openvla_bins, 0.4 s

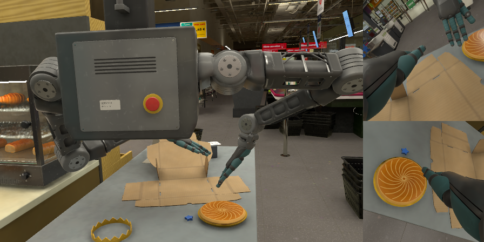R 227 227 1096, 37 93 0, -84 33 44, 26, tips 56 104 74, 26 141 100, 4 150 106, -17 145 98. L 17 171 1279, 14 97 18, -99 14 -2, 29, tips 57 -104 74, 26 -140 101, 5 -154 102, -18 -145 98. Base. Camera 1344, -4 -98 -17

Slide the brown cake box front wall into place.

161 126 158 126 98 114 71 128 128 128 128 128 128 128 128 128 128 128 128 61 144 104 125 119 161 75 127 129 128 128 128 128 128 128 128 128 128 128 128 128 128
